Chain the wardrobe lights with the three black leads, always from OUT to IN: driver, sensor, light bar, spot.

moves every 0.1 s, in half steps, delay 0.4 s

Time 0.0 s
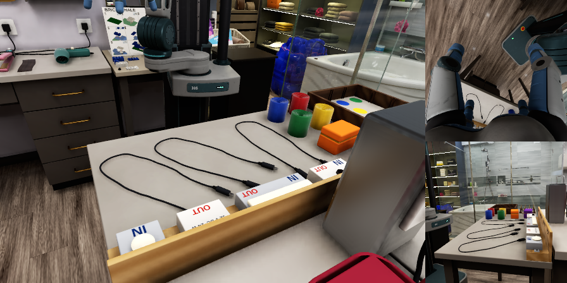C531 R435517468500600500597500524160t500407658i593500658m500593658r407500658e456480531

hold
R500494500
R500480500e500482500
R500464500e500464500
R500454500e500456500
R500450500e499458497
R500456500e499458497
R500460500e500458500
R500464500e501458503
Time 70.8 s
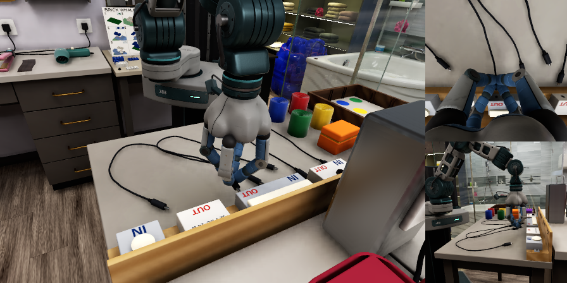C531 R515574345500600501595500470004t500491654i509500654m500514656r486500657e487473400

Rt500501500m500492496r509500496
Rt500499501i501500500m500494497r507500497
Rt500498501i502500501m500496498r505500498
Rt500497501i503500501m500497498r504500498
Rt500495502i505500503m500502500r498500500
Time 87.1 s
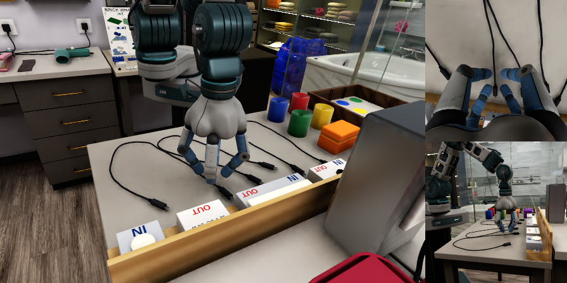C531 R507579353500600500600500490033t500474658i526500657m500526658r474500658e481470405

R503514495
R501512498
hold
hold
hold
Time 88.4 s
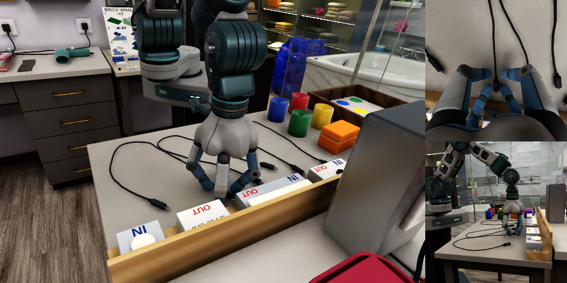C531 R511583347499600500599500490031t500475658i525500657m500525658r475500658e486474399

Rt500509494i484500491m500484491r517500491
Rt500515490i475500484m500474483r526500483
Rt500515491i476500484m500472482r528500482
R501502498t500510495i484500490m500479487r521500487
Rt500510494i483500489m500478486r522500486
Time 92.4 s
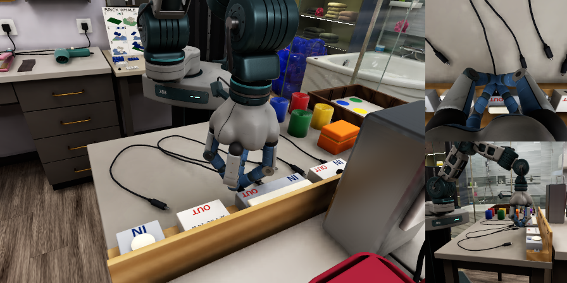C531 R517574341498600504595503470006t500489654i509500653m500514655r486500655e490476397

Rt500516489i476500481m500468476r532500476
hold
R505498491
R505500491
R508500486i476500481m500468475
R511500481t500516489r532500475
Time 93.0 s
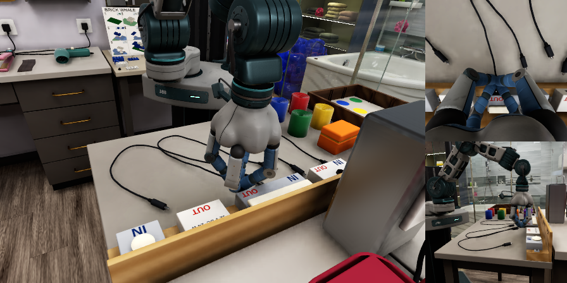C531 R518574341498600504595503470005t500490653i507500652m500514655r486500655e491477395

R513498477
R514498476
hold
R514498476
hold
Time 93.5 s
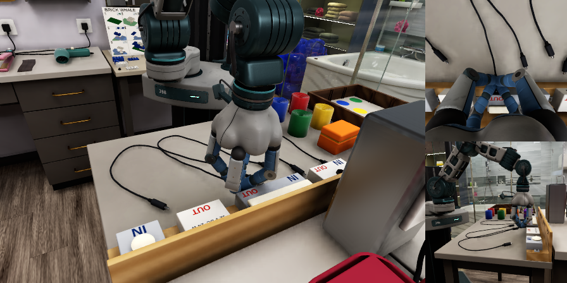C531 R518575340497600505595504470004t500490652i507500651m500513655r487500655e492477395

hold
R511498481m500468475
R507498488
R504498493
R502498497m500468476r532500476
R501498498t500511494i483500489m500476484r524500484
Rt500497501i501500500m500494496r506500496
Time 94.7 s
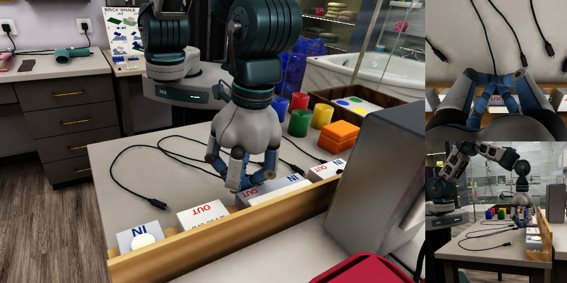C531 R518575340498600504595503470005t500489653i508500652m500514655r486500655e491477395

R498504503
Rm500499500r502500499
hold
Rt500505500i495500500m500494500r506500500
Rr505500500
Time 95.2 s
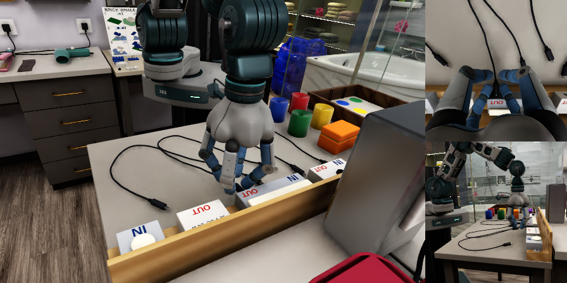C531 R516575343500600500595500470026t500478657i522500658m500523658r475500658e488474399

Rt500505500i495500500m500494500r505500500
Rt500505500i495500500m500498500r501500500
Rt500505500i495500500m500499499
Rt500505500i495500500
Rt500505500i494500500r501500499
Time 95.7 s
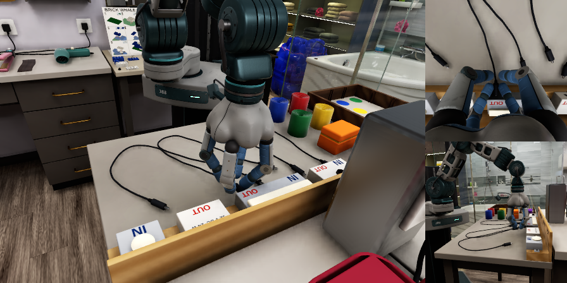C531 R516575343500600500595500470021t500480658i520500658m500521658r479500658e488474399

Rt500505500i494500500
Rt500506499i494500499
Rt500507499i493500499
Rt500507499i492500499
Rt500508498i492500498
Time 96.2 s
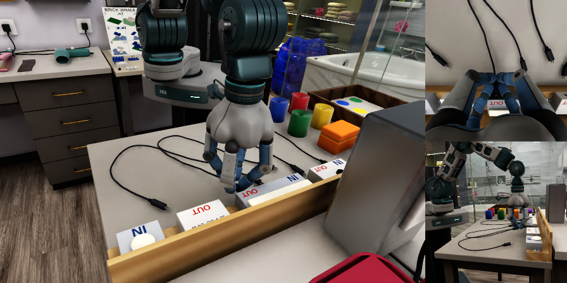C531 R516575343500600500595500470012t500488658i513500658m500519658r480500658e488474399

Rt500509495i488500493m500491496r508500496
Rt500510494i486500492m500489496r510500496
hold
Rt500510495i486500493m500493497
Rt500511495i485500492m500493497r507500497
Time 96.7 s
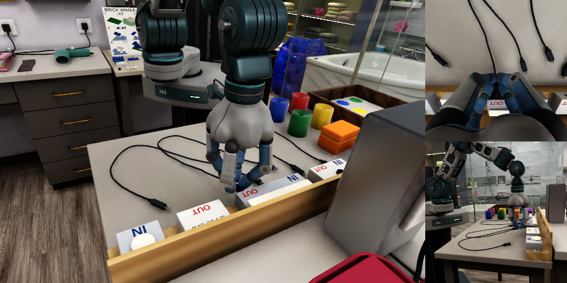C531 R516575343500600500595500470009t500491660i511500661m500519658r480500658e488474399

Rt500512494i484500491m500492496r508500496
Ri482500490m500491495r509500495
Rt500513493i481500490m500490495r510500495
R503500495i480500489m500488494r512500495
R507500488t500515492i479500488m500487493r513500494
R509500484t500515491i478500487m500486492r514500493
R510498483t500516491i477500486m500485492r515500492
Rt500517490i475500485m500484491r516500491
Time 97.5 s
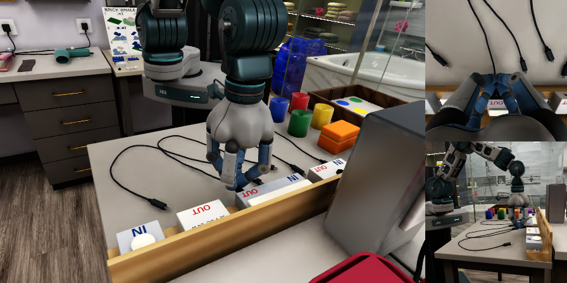C531 R516575343500600500595500470003t500492659i510500660m500513656r485500656e488474399

Ri474500484m500483490r517500490
Rt500518489i473500483m500482489r518500489
R507496488i472500482m500481488r519500488
Rt500519488i471500481m500480487r520500487
R505498491t500520488i470500480m500479487r521500487
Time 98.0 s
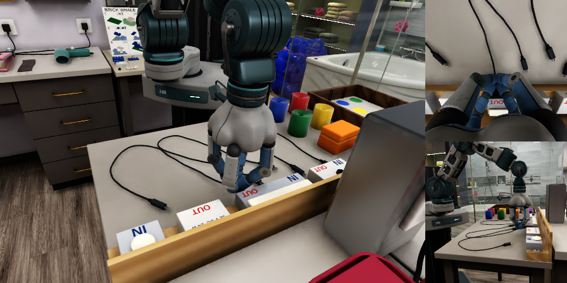C531 R517575342499600501595501470002t500492659i510500660m500513656r486500656e490475397

R503498495t500521487i469500479m500478486r522500486
R501498498i468500478m500477485r523500485
R499500502t500522486i467500477m500476484r524500484
Rt500523485i466500476m500475483r525500483
Ri465500475m500474482r526500483
Rt500524484i464500473m500473481r527500481
Rt500525483i463500472m500472480r528500480
Ri462500471m500471479r529500479
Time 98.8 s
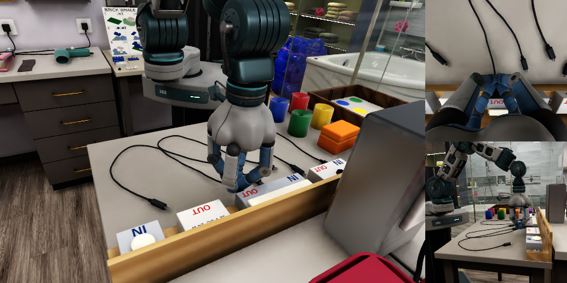C531 R517575342500600500595500470001t500493659i510500660m500513656r486500656e489474398

R502500497t500526482i462500470m500470478r530500478
R503500495i461500469m500469477r531500478
R502500497t500527481i460500468m500468476r532500477
R501500498
R500500500t500518487i470500478m500476484r524500484
Rt500501495i492500491m500492495r508500495
Rt500489499i508500498m500505501r496500501
Rt500489500i510500499m500507502r494500502
Rm500508502r493500502
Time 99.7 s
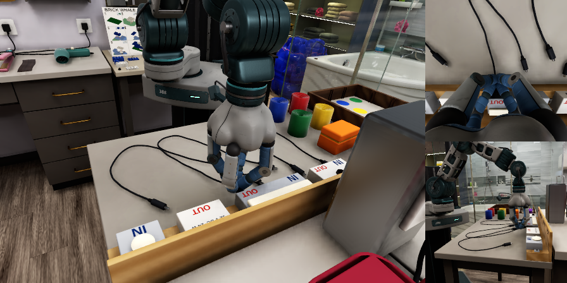C531 R517576342500600500595500470001t500493658i509500659m500513656r486500656e489475398

Rm500507502r494500502
Rm500504501r496500501
R500498500m500499500r499500500
R498490503r501500500
R496480507t500494500i506500500m500504500r496500500
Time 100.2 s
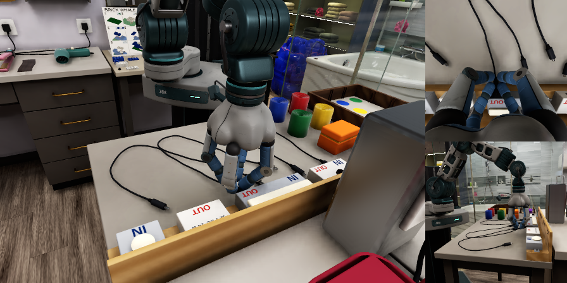C531 R517575342500600500595500470017t500482657i518500657m500518657r482500657e489474398

R493470512t500493500m500506500r495500500
R493466512
R494470510i503500500
R495478509
hold
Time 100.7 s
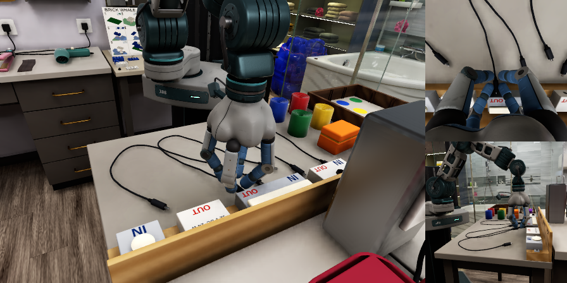C531 R517573342500600500595500470022t500480658i520500658m500521658r479500658e488473399

hold
R500500500
hold
hold
hold
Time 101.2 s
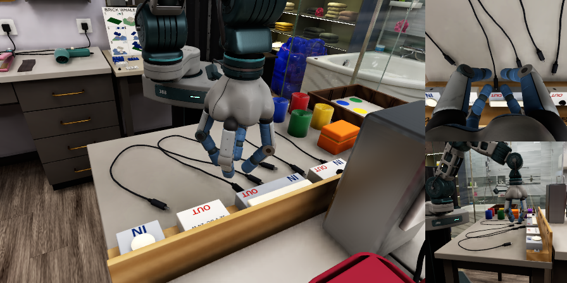C531 R515567345500600500595500470033t500474658i526500658m500526658r474500658e486470403

R500508500493498496500t500501499i498500499m500498499r502500499
R497518501483496490500t500505498i492500497m500491497r508500497e475492520
R495528502477494487500t500501500i499500499m500498499r502500499e467490525
R495534502476494486500t500506498i490500496m500490496r510500496
R498534499481496489500t500511495i482500491m500482491r518500491
R501530498488498493500t500514493i478500489m500478489r522500489
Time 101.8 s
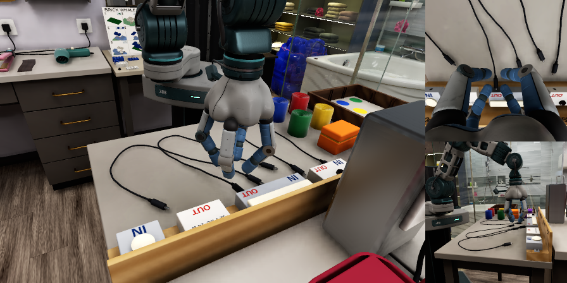C531 R515568345501600498595498470033t500474657i526500658m500526658r474500658e485470404

R501522498493498496500t500495503i508500504m500508504r492500504
R501516498
R502512497
R503510495m500509503r491500503
R501506498m500506502r494500502
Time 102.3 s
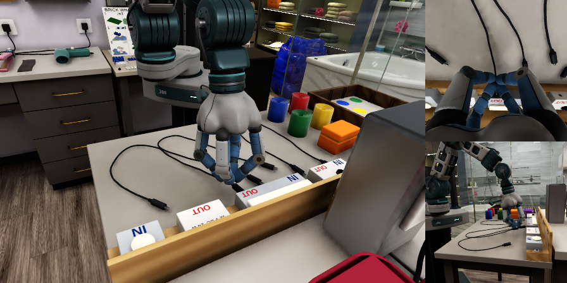C531 R515576344511597480596484476005t500486652i510500651m500511652r490500651e480469408

Rm500502501r498500501
Ri496500500m500495500r505500500
hold
Ri495500500m500493499r506500499
Ri495500500m500494500r506500500
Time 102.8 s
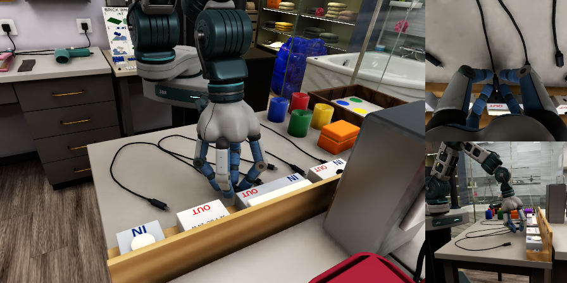C531 R515579344512597479596483477029t500476658i523500657m500524658r476500658e481470406

Ri495500500m500494500r505500500
Ri495500500m500495500r505500500
Ri495500500m500494500r505500500
Ri495500500m500494500r505500500
Ri495500500m500494500r505500500
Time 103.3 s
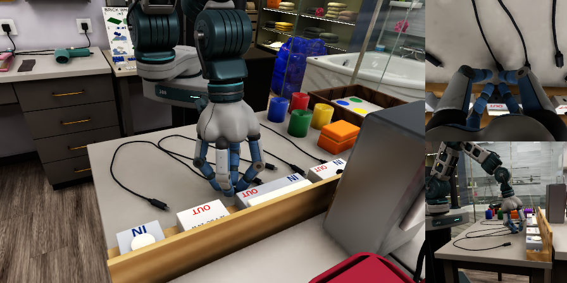C531 R515579344512597479596483477023t500476658i519500657m500519658r481500657e481470406

Ri495500500m500494500r506500500
Ri494500500m500494499r506500500
Rt500504499i493500497m500492496r507500497
Rt500515493i478500486m500476484r523500485
Rt500505500i495500498m500495498r505500498
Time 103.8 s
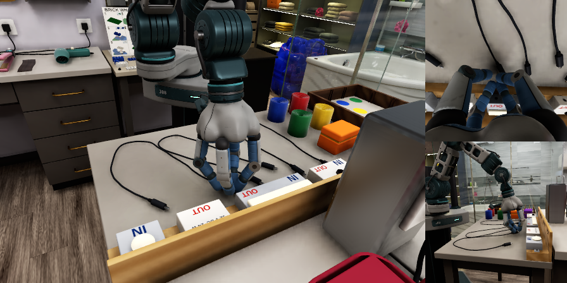C531 R515579344512597479596483477016t500476658i512500658m500511659r488500658e481470406

Rt500501501
Rt500499503
Rt500502501r504500498
Rt500504500i496500498m500495497r504500498
Rt500505500
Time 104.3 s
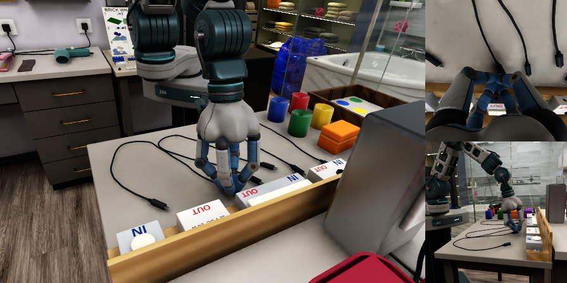C531 R515579344512597479596483477006t500485654i509500658m500511659r491500658e481470406

Rt500505500
Rt500505500
Rt500506499
Rt500507499
Rt500505497i492500495m500491495r508500495
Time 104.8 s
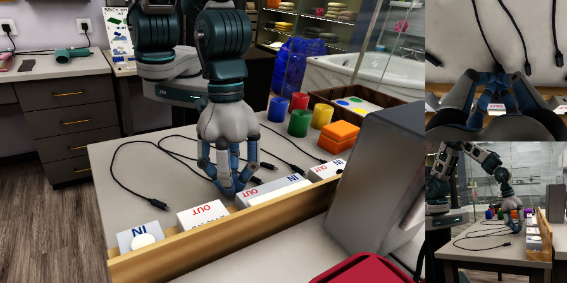C531 R515579344512597479596483477006t500486658i510500659m500512660r490500659e481470406

Rt500506497i492500496m500490495r509500495
R500498500502500501500
R500494500509502505500i492500496r508500496
R503490499517504510500t500505497
R503490499521504512500
R503488499521504512500
R501488498521506512500m500491496r507500496
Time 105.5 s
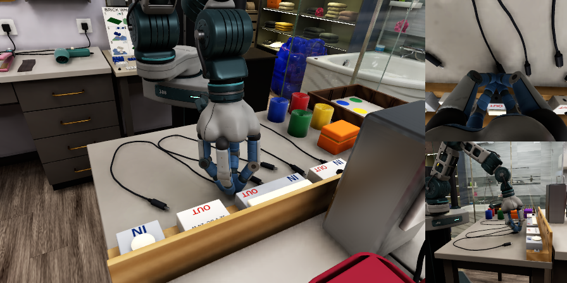C531 R515579344511597480596484476004t500488659i510500659m500511659r490500659e481470406

R501490498517504510500i493500496
R503496499510502506500
Rm500492495
hold
hold
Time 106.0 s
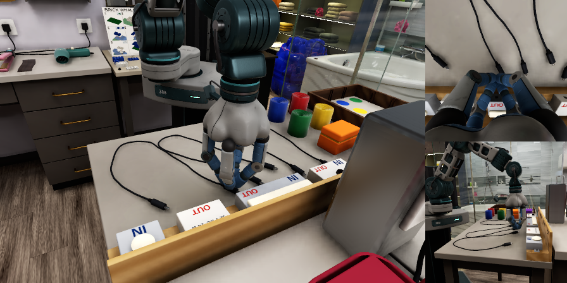C531 R516576344501600499596499470004t500488658i510500659m500511659r490500659e486473401

R495498504500490500500t500503498i496500497m500494497r504500497
R491498511500480500500t500495499i505500498m500504498r495500498
R485498519498470499500t500487500i515500499m500514499r485500499
R482498524498464499500t500485500i518500500m500517499r482500500
R482496524498462499500t500489500i514500500m500513500r486500500
R483496522500464500500t500496500i507500500m500506500r493500500
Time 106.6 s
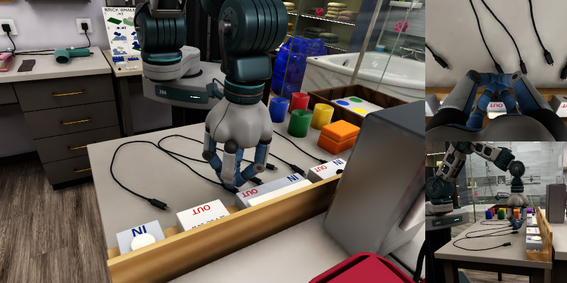C531 R515575344499600502596501473004t500488658i510500658m500512659r490500658e488474399

R486498517500470500500i502500500r498500500
R489498515500476500500
R491498511500482500500i499500500m500499500r501500500
R493498508501488498500
R495500504501494498500
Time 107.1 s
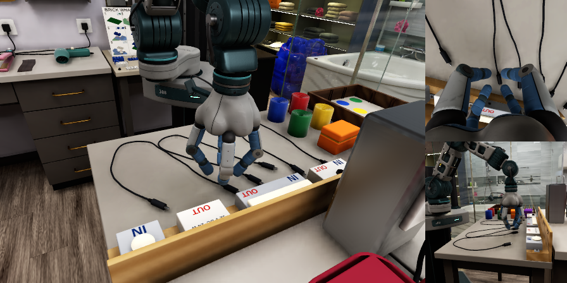C531 R511574350499600500600501504035t500473657i527500657m500528658r473500657e483471404

R499500502500498500500
Rt500501500i499500500m500499500r501500500
hold
hold
hold
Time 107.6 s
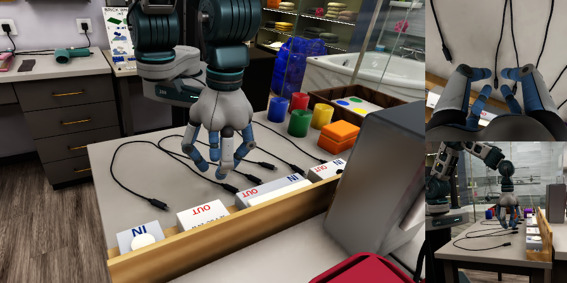C531 R509574353500600500598500519034t500473658i527500657m500527658r473500657e481470406

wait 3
R507510495500510500500
R517520491500522500500
R520528488500526500500
R519528490500524500500
R513526493500516500500
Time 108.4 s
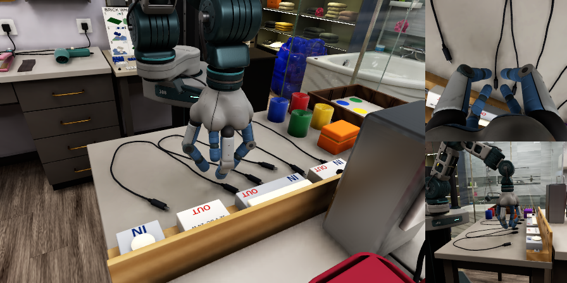C531 R509574353500600500598500519033t500474658i526500657m500526658r474500657e481470406

R506522497498508499500
R503516499498504499500
R499512502
R500506500
hold
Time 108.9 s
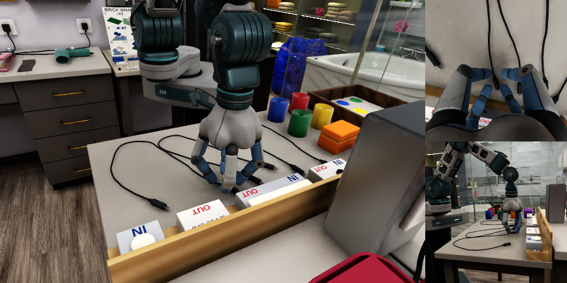C531 R514581350500600500600500499033t500474658i526500657m500526658r474500657e486473401

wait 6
Rt500505500i495500500m500495500r506500500
Ri490500500r510500500
Rt500505500m500495500r505500500
Rt500505500i495500500m500494500r505500500
Rt500505500i497500500m500494500r501500500
Rt500507497i491500496m500490496r510500496
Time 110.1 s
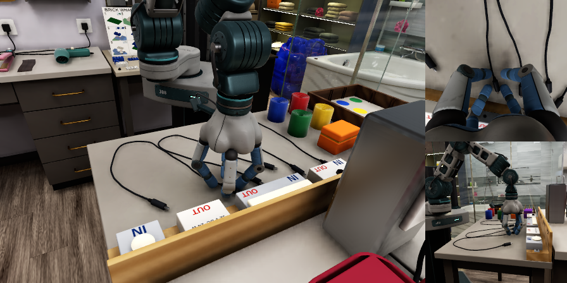C531 R514583350500600500600500498031t500475658i525500657m500525658r475500657e486474400

Rt500507496i489500495m500488494r513500494
Rt500504498i492500497m500491496r510500496
Ri496500499
R502500501
R503502499
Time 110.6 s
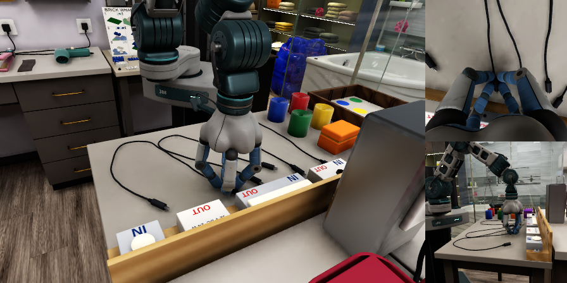C531 R514583350500600500600500498016t500484657i515500657m500519658r482500658e486474400

R504502497m500492496
hold
R502502497
hold
hold
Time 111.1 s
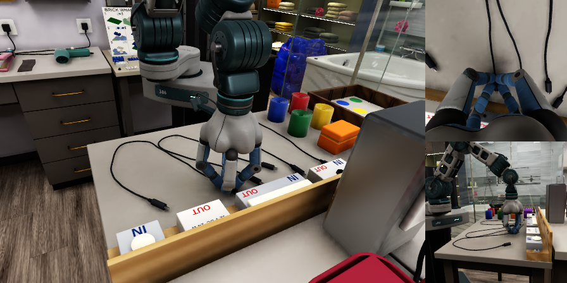C531 R514583350500600500600500498012t500487656i511500655m500518658r483500657e487474400

hold
Rt500498501i501500500m500496498r504500498
Rt500492501i509500501m500503499r496500499
Rt500488502i515500502m500508500r491500500
Rt500490501i514500502m500508500r491500500
Rm500507501r492500501
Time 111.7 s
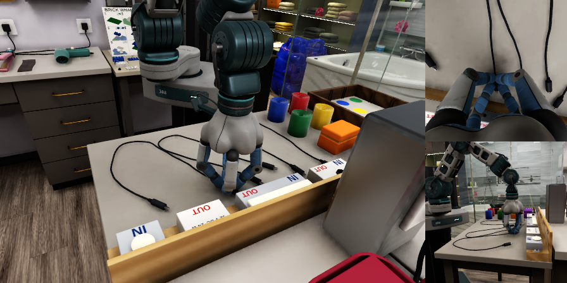C531 R514583350500600500600500498012t500487656i511500655m500518657r483500657e487474400

Rt500497500r497500500
Rm500502500r499500500
Rm500501500
hold
hold
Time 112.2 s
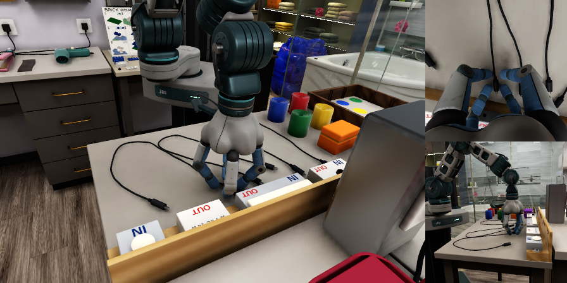C531 R514584350500600500600500498032t500475657i525500657m500525657r474500657e487474400

hold
hold
Rm500499500
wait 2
R499500502
hold
R499500502
Rt500505500i495500500m500495500r505500500
Rt500504500i496500499m500496499r504500499
Rt500512495i480500491m500480491r520500491
Rt500523487i465500478m500465478r535500478
Rt500529481i458500467m500458467r542500468
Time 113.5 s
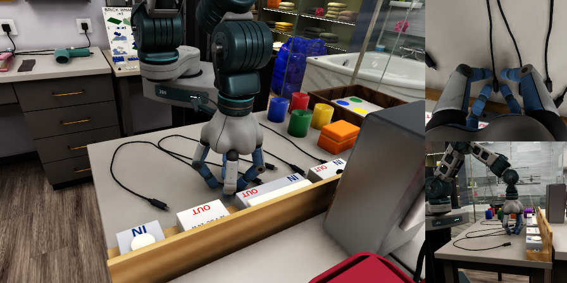C531 R514584350500600500600500498032t500474657i526500657m500525657r474500657e487474400

Rt500519487i472500478m500466473r535500473
Rm500465472
R501500498t500517488i475500479m500465471r535500471
Rr536500471
R502502497
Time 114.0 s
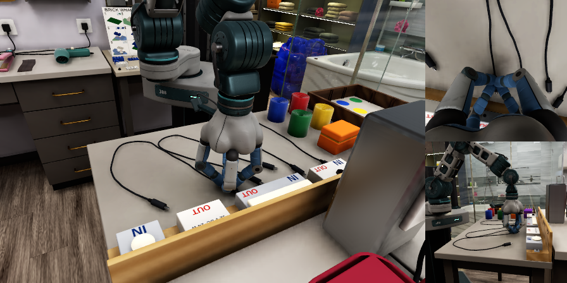C531 R514583350500600500600500498005t500489651i505500648m500513653r486500653e487474400

R502500497
hold
hold
hold
Rt500515490i478500483m500468475r532500475
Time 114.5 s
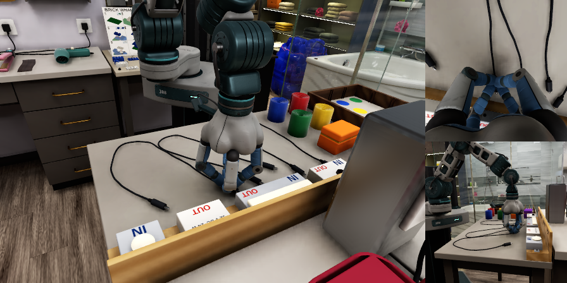C531 R514583350500600500600500498005t500489651i505500648m500513653r486500653e487474400

Rt500504498i493500496m500483489r517500489
Rt500490504i513500506m500504501r497500501
Rt500485506i521500509m500513504r488500504
Ri519500508m500514504r487500505
Rt500493503m500514504r487500505
Rm500505502r495500502
Rm500500501r499500500
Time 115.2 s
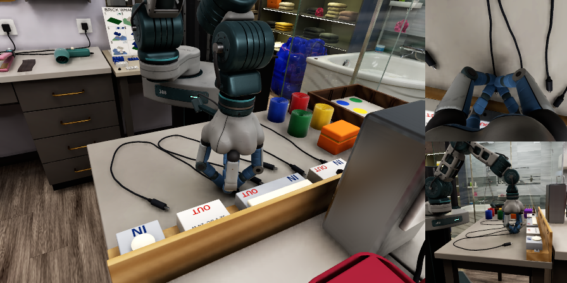C531 R515583349500600500600500498008t500487652i507500649m500514654r485500653e487474400

Rm500498500r501500499
hold
hold
hold
hold
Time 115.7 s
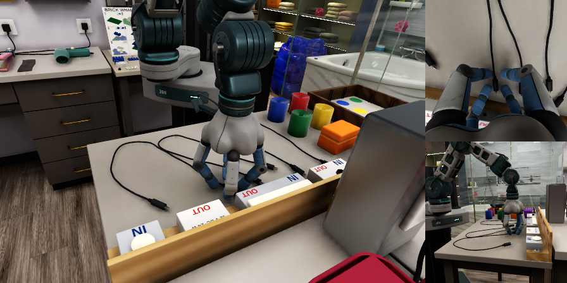C531 R515583349500600500600500498035t500474657i525500657m500528658r473500658e487474400

R497500501
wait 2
Rt500506500i494500500m500494499r505500500
Rt500510500i490500500r510500500
Rt500505500i495500500m500494500
Rt500505500i495500500m500496500r505500500
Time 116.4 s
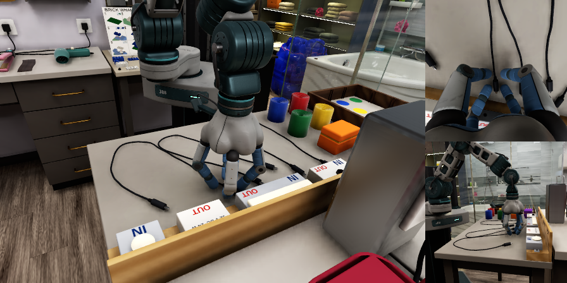C531 R514583349500600500600500498033t500474657i525500657m500527658r474500657e487474400

Rt500503500i497500500m500496500r503500500
Rt500504499i495500498m500496498r505500498
Rt500509495i486500492m500486492r515500492
Rt500513492i478500487m500477487r523500486
Rt500508495i486500492m500483491r517500490
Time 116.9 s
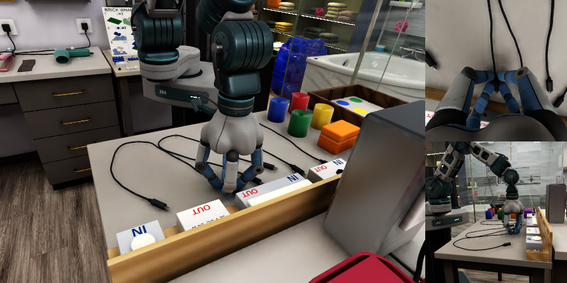C531 R514583349500600500600500498019t500482658i518500657m500520658r482500658e487474400

R501502498t500500499i495500497m500493496r510500495
Rt500501499i494500496m500492496r510500495
R502502497i493500496
Rt500500501i497500498m500495497r507500496
R504502497m500496498
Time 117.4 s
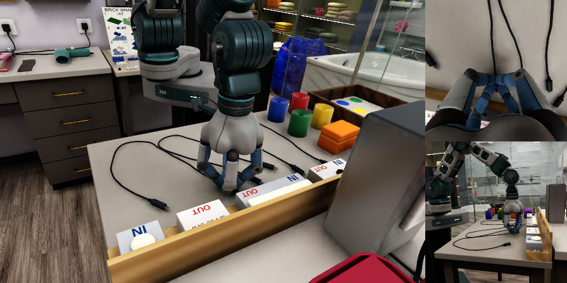C531 R514583349500600500600500498006t500490654i510500654m500515655r487500655e487474400

Rt500497502i501500501m500499500r503500499
R501502498t500498501
Rm500499500
Rt500499500m500498499r504500498
hold
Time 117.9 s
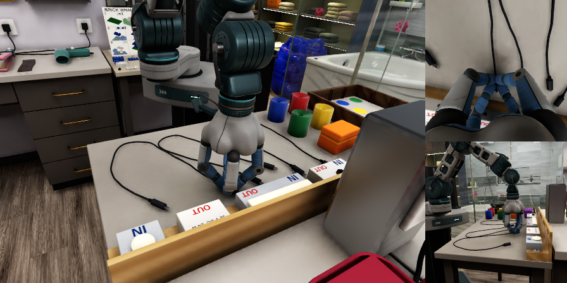C531 R515583349500600500600500498007t500489654i510500654m500516655r486500655e487475399

Ri500500499
Rt500498500i503500500m500500499r500500499
Rt500493502i508500502m500504502r495500501
Rt500491502i511500503m500507502r491500502
Rt500492502i510500503m500507503r491500502
Rm500507502r492500502
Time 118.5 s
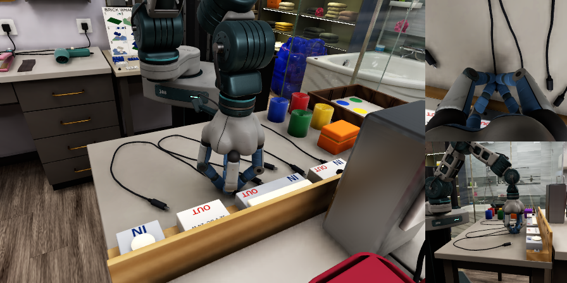C531 R515583349500600500600500498011t500486655i511500654m500516655r486500656e487475399

Ri503500501m500503501r497500501
Rm500501500
hold
Rr501500500
hold
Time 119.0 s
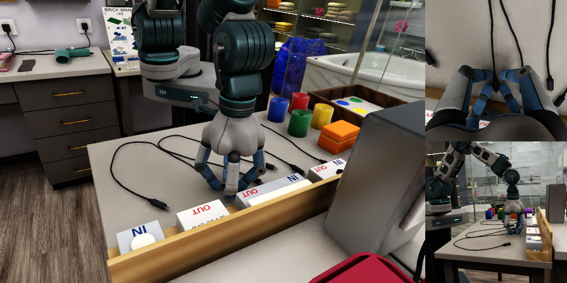C531 R515583349500600500600500498028t500477658i523500657m500524658r476500658e487475399

hold
R499500502
R496500503
Rr500500499
hold
Rt500505500i495500500m500495500r505500500
Rr504500500
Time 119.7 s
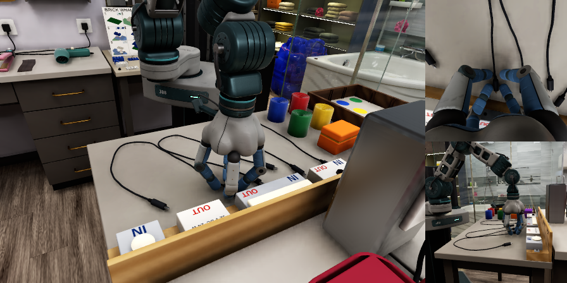C531 R515583349500600500600500498028t500476658i523500658m500524657r477500658e487475399

Rt500506500i494500500m500495500
Rt500505500i495500500m500495500r505500500
Rt500508496i488500494m500488494r512500494
Rt500507495i488500493m500487493r513500493
Rt500503497i493500495m500490494r509500495
